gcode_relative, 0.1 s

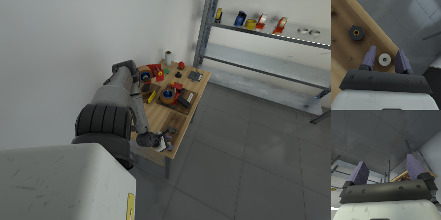R 596 -165 423, 7 10 -99, -98 -16 -8, 94. L 211 374 38, 70 13 -70, 17 -98 0, 48. Base. Head 86 54. Camera 165 73 788, 4 58 -81, 100 -7 0

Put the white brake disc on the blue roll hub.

T2 G91 G1 X0.0 Y0.0 Z0.0 A-0.3 B0.0 C0.0 S48.3
